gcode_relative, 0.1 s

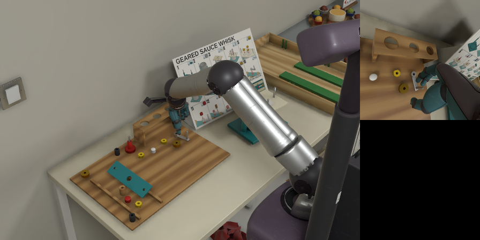R 659 -75 98, -24 1 -97, 77 -60 -20, 36, tips 15 21 125, 24 73 126, 6 72 125, -9 40 66, -21 39 59. Base. Camera -365 906 1248, 57 -55 -62, -70 -71 -1

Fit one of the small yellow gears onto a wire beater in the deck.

G91 G1 X5.4 Y3.1 Z-2.3 A-0.4 B-1.5 C-3.7 S34.9
M100 (thumb) -0.5 -2.5 -0.1
